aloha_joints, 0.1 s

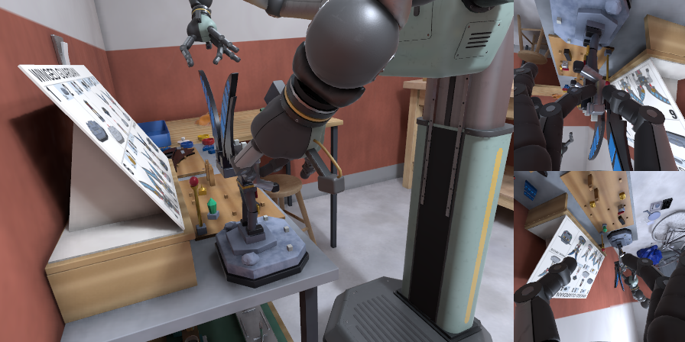R joints 127 73 -109 97 -78 38 -38, 522 -352 345, 18 56 -81, -95 33 2, 56, tips 0 -38 145, 23 101 131, 0 36 147, -23 101 131. L joints 108 63 -123 101 -32 31 -29, 569 220 186, 17 -69 -70, 98 21 2, 5, tips 0 12 144, 23 -78 145, 0 -11 146, -23 -84 143. Torso joints 748. Base. Camera 706 629 345, -29 -89 -34, -94 34 -8
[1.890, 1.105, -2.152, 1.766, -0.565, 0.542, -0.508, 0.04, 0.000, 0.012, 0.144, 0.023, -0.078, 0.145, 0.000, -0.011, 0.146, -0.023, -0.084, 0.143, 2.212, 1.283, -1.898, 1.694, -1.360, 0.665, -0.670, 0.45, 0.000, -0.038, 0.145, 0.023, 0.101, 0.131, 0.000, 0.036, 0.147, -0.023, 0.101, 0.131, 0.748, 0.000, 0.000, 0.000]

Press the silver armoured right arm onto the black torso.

[1.892, 1.105, -2.151, 1.765, -0.567, 0.544, -0.508, 0.00, 0.000, -0.007, 0.134, 0.023, -0.078, 0.145, 0.000, 0.017, 0.129, -0.023, -0.089, 0.140, 2.213, 1.283, -1.898, 1.694, -1.361, 0.665, -0.670, 0.45, 0.000, -0.038, 0.145, 0.023, 0.103, 0.129, 0.000, 0.036, 0.146, -0.023, 0.102, 0.129, 0.748, 0.000, 0.000, 0.000]
